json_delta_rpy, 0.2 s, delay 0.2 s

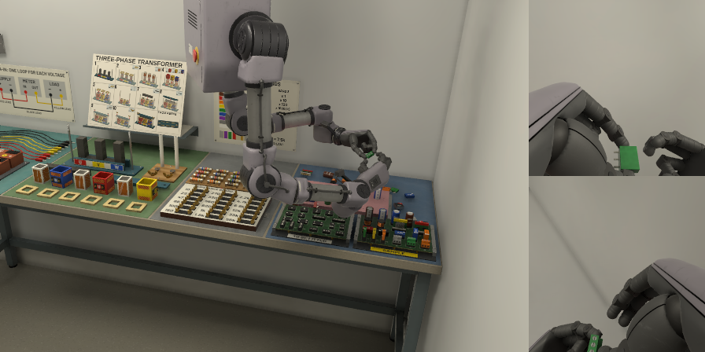R 479 -72 200, 40 91 3, 81 -37 46, 30, tips 15 24 124, 22 69 125, 5 69 125, -11 40 66, -27 38 59. L 503 -17 199, -2 -93 -37, -87 19 -45, 11, tips 14 -26 124, 22 -59 126, 5 -45 64, -12 -42 57, -28 -40 52. Base. Camera -361 -1407 844, 30 86 -42, 95 -32 3

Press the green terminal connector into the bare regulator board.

{"right": {"position": {"x": -2.1, "y": -7.1, "z": 4.3}, "rotation": {"roll": 6.1, "pitch": 4.8, "yaw": -1.5}}, "left": {"position": {"x": -1.8, "y": -8.0, "z": 7.2}, "rotation": {"roll": -2.1, "pitch": -8.0, "yaw": 1.4}, "grip": 0.00, "thumb": {"thumb_x": -0.1, "thumb_y": -0.1, "thumb_z": -0.8}, "index": {"index_x": 0.0, "index_y": 0.1, "index_z": -0.8}}}
